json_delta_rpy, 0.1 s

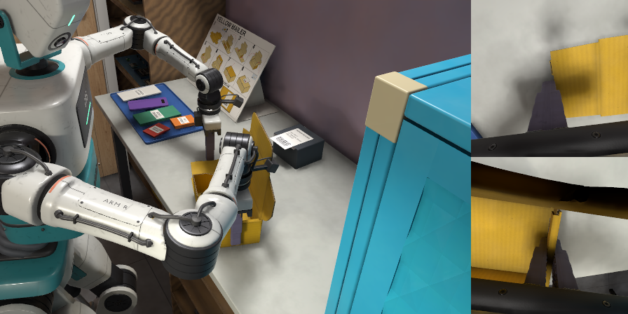R 449 -109 26, 0 -1 -100, 0 -100 1, 9. L 443 260 17, 0 4 -100, 0 -100 -4, 0. Base. Camera 285 -853 780, 17 81 -56, 98 -19 2

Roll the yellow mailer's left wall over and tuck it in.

{"right": {"grip": 0.00}, "left": {"position": {"x": 0.8, "y": -1.1, "z": 6.7}, "rotation": {"roll": -1.0, "pitch": 0.2, "yaw": 0.0}}}
